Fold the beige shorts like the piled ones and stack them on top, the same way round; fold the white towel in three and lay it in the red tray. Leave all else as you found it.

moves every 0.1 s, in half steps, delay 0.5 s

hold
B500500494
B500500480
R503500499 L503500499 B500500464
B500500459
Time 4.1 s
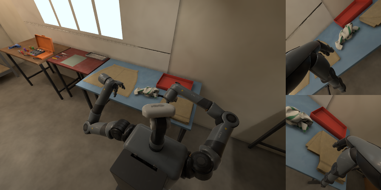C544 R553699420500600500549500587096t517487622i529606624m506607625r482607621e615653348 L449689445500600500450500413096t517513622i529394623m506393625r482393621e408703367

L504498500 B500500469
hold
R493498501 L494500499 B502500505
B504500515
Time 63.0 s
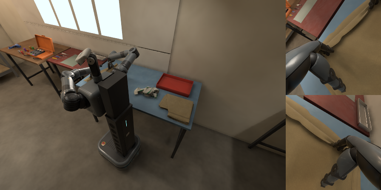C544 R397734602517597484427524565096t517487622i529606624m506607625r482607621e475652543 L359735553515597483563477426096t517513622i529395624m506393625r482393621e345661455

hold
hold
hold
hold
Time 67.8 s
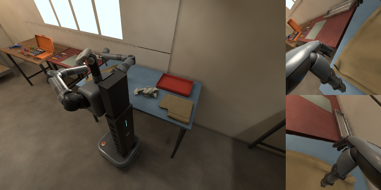C544 R375721614502600498447503585096t517487622i529606624m506607625r482607621e466672549 L335720549501600498545498411096t517513622i529395624m506393625r482393621e328651441

hold
L501500498
hold
hold
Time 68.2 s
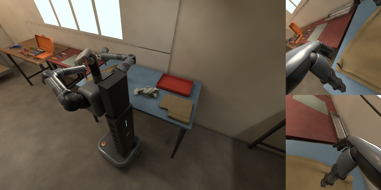C544 R374716612500600500451500587096t517487622i529606624m506607625r482607621e467670549 L334716546500600500542500409096t517513622i529395624m506393625r482393621e325648436

hold
hold
hold
hold
hold
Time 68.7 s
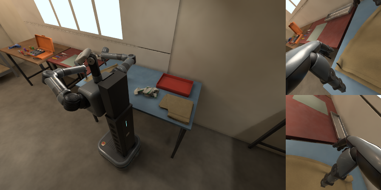C544 R374716612500600500451500587096t517487622i529606624m506607625r482607621e467670549 L335716546500600500542500409096t517513622i529395624m506393625r482393621e325648436

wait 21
R511500500 L503500499
R523500501498498499500 L507500499498498499500
R537500501 L512500497498496499500
R548500501499498497500 L516500494498494499500
R552500501499496497500 L518500493498494499500
R551500502496496498500e517414475 L518502495498494499500
R551500502496496498500 L515502496496494498500
R549500502498496499500 L515504496496494498500
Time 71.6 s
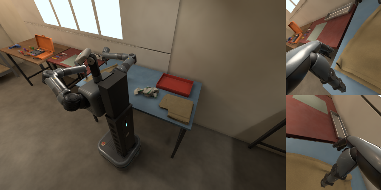C544 R377717613500600499450501586096t517487622i529606624m506607625r482607621e469668548 L335716546500600499543499410096t517513622i529395624m506393625r482393621e325648437

R548502499496496498500 L516504494498496499500
R550502500497496497500 L518504495498496499500
R549502502497496497500 L518504495496494498500
R549504502496494498500 L518506495496492498500
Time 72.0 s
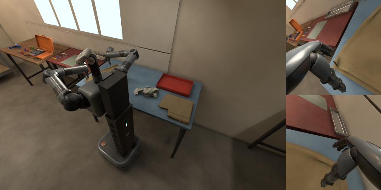C544 R389717613502600498447503585096t517487622i529606624m506607625r482607621e474654543 L339717545501600497547497412096t517513622i529395624m506393625r482393621e326647438

R549504504496494498500 L517508496497492497500e509494508
R549506504497494497500 L515508496497492497500e509496508
R549508504497494497500 L512510497496492498500
R547510503495492496500 L514514497494490498500
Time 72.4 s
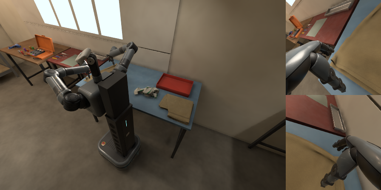C544 R399717613504600496444505583096t517487622i529606624m506607625r482607621e471635537 L343718543502600495550495414096t517513622i529395624m506393625r482393621e327647439

R543516506493490495500 L511518500494490498500
R541524507495490496500 L508526501496492498500
R535532509495490496500 L506534501497494497500
R529536508495490496500 L504538500497496497500
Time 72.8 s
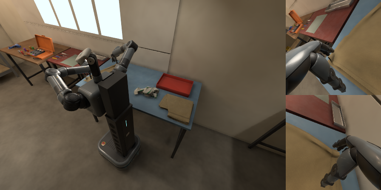C544 R410719614505600494441508580096t517487622i529606624m506607625r482607621e472630533 L346720542505600493556492417096t517513622i529395624m506393625r482393621e329647440

R526540505495488496500 L504540502497494497500
R519540506495488496500 L501542503497494497500
R502534512497490497500 L489536506496496498500
R480524515 L473526508e504516506
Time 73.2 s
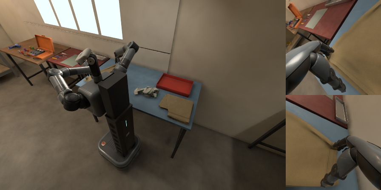C544 R420723615508599491435512575096t517487622i529606624m506607625r482607621e474632533 L349724542507599490561488422096t517513622i529395624m506393625r482393621e331649443

R466514518 L464516508e500508500
R458506521500500500500 L461506509502502501500e498504499
R454500521 L461500509504504502500e494506498
R456500522 L464500508
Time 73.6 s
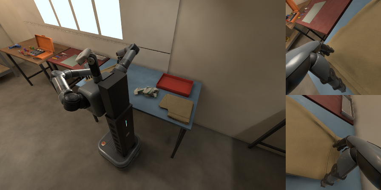C544 R425731617512599488430517569096t517487622i529606624m506607625r482607621e475639537 L349733543510599488564485424096t517513622i529395624m506393625r482393621e332654446

R456500522 L465502506502502501500
R454500521 L466502507502504501500
R454502521502502501500 L466500507501504503500
R456502520504504502500 L468500508501504503500
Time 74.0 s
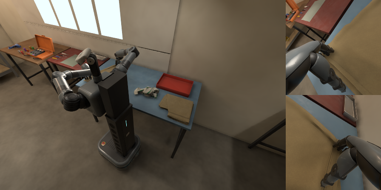C544 R417734621513598488429518568096t517487622i529606624m506607625r482607621e475648542 L341736545510599488563485424096t517513622i529395624m506393625r482393621e333657446

R461498514504508502500 L474500504504508502500
R469494506505514504500 L477494497506512502500
R476482494508518506500 L482480490507514503500
R481470483508520506500 L487466490507516503500
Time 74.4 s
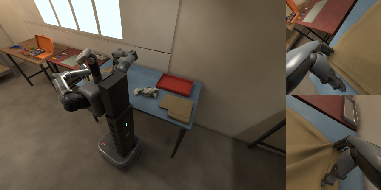C544 R408734626513598488429517568096t517487622i529606624m506607625r482607621e471659546 L334736547508599489561486422096t517513622i529395624m506393625r482393621e331659446

R486462477507520505500 L491458490506516502500e482470477
R487460475507516503500 L492456488505516504500
R484460476507514503500 L493456491506514502500
R484460476505514504500 L493456491504510502500
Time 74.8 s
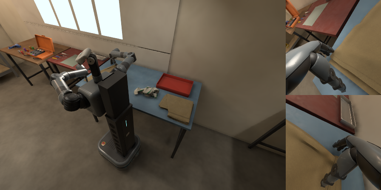C544 R399734629509599490435514574096t517487622i529606624m506607625r482607621e467665549 L328736547506599491556489418096t517513622i529395624m506393625r482393621e330660444

R486458477503512503500 L493456491504510502500
R487458475503512503500 L494456489504510502500
R487458475503512503500 L494456489504510502500
R486460477504510502500 L495456491504510502500e493474480
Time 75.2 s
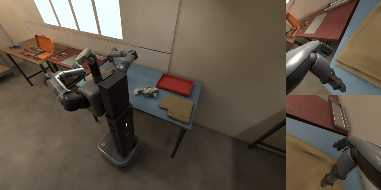C544 R396726624505600495445507583096t517487622i529606624m506607625r482607621e471658546 L326727545502600495545495411096t517513622i529395624m506393625r482393621e325654438

R488466482504508502500 L497466492502508501500
R493478486502506501500 L496476494
R497490492 L497488497500502500500
L500496500
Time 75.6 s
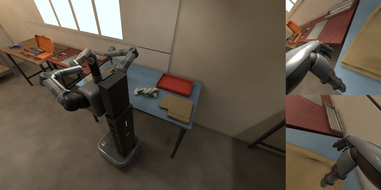C544 R392717619502600498453503588096t517487622i529606624m506607625r482607621e473650543 L324717543501600498538498408096t517513622i529395624m506393625r482393621e322650433

hold
hold
hold
R500498500
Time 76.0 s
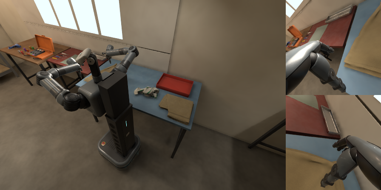C544 R390710615501600500458500591096t517487622i529606624m506607625r482607621e474646541 L323710541500600500534500406096t517513622i529395624m506393625r482393621e320646430

hold
hold
hold
hold
hold
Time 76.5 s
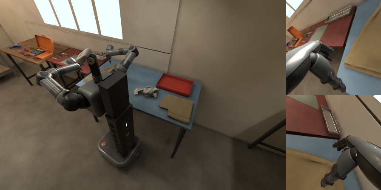C544 R390710615501600500458501591096t517487622i529606624m506607625r482607621e474646541 L324710542500600500534500406096t517513622i529395624m506393625r482393621e320645429

hold
B500500505
B500500518
R498500499 L499500497 B500500537
R494500498 L495500496 B500500553
R493498497502500501500 L493500495 B500500561
B500500559
B500500549
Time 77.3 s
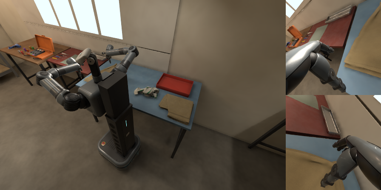C544 R390710615501600500458501591096t517487622i529606624m506607625r482607621e473646541 L323710541500600500534500406096t517513622i529395624m506393625r482393621e320645429

B500500533
R506500502 B501500514
R506500502 L503500503 B505500501
B515500497
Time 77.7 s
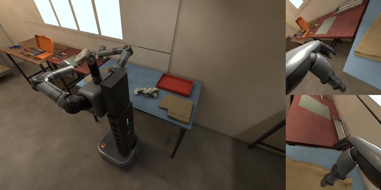C544 R362710608500600500445500584096t517487622i529606624m506607625r482607621e456646547 L307710525500600500547500412096t517513622i529395624m506393625r482393621e320645414

B526500498
B537500500
B547500501
B555500501
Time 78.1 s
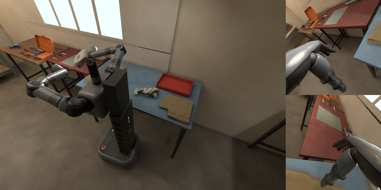C544 R342710599500600501437500577096t517487622i529606624m506607625r482607621e442646549 L297710511500600500556500417096t517513622i529395624m506393625r482393621e322645402

B559500500
L499500502 B563500499
B565500499
B564500499
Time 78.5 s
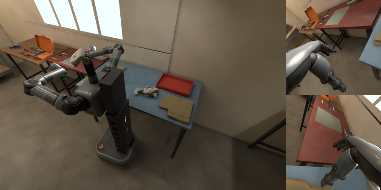C544 R335710603500600500437499578096t517487622i529606624m506607625r482607621e434645552 L288710516500600500556500417096t517513622i529395624m506393625r482393621e312645406

B561500499
B557500499
B550500499
B542500500
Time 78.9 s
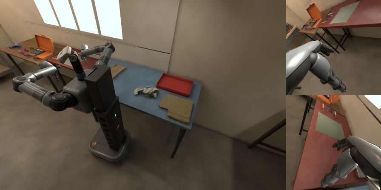C544 R310710612500600500437500578096t517487622i529606624m506607625r482607621e409645561 L263710524500600500556500417096t517513622i529395624m506393625r482393621e287645415

B532500500
B521500500
B510500500
B502500497
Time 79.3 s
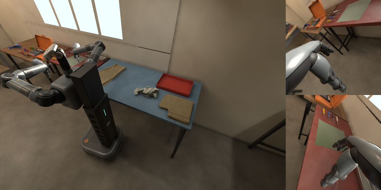C544 R284710621500600500437500578096t517487622i529606624m506607625r482607621e384646569 L237710533500600500556500417096t517513622i529395624m506393625r482393621e262645424

B499500492
B499500486
B500500479
R501502503 L499502502 B500500473
